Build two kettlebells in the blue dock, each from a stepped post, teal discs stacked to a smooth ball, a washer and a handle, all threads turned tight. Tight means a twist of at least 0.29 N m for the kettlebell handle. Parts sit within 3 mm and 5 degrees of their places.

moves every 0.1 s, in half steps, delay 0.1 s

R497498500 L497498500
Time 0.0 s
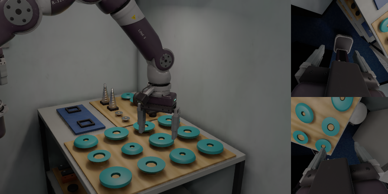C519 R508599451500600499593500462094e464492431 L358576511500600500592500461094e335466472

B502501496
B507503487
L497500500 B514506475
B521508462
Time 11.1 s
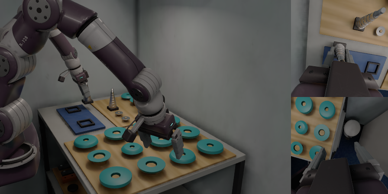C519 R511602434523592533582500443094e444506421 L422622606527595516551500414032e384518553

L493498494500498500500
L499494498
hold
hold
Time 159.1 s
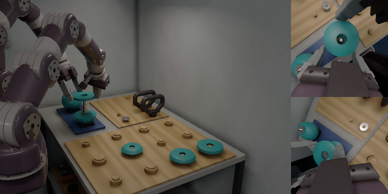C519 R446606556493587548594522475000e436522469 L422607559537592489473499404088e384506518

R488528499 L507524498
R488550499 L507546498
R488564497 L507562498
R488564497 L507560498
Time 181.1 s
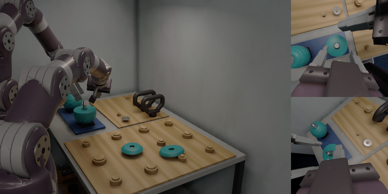C519 R448605556482569571598517508000e448545451 L430604553541591504509500400072e395510497

R581512431 L588490452
R583512432497502497500 L590498452500500500495
R583512434497502495500 L590506452
R583512434497502495500 L590510452500500500495
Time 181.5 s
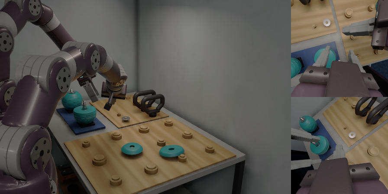C519 R468608541486570570599513507000e457538440 L452604542540592504509500400061e405508491

R583512432497502495500 L590514453
R584514430497502495500 L590516453498500499495
R583514432497502495500 L590518452
R583512432 L590520452501500498495
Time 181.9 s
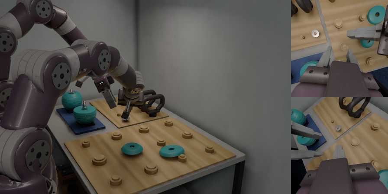C519 R486611526489572569599510505000e465536432 L471607532539592503509500400051e415510490

R583512432497502495500 L592520453
R583512432495502495500 L591522451500500500495
R585512432 L593522451
R583514432497502497500 L592522453501500498495
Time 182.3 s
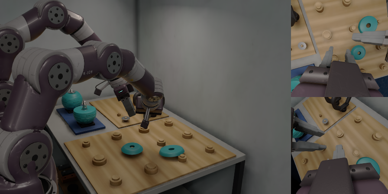C519 R501614514491573568600508504000e471536427 L489612523538593503509500400041e424513488

R583514432497502495500 L592522453501500498500
R583512432498502493500 L592522453501500498495
R583512432497502495500 L592522453
R583512432497502495500 L590522452498500499494
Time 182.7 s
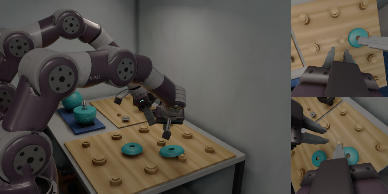C519 R520617499495574567600505503000e479538420 L509617514538593504510500400031e437520486

R583512434497502495500 L591522451
R583512434497502495500 L592522453501500498493
R581514433497502495500 L590522454
R576512436497502495500 L585520455
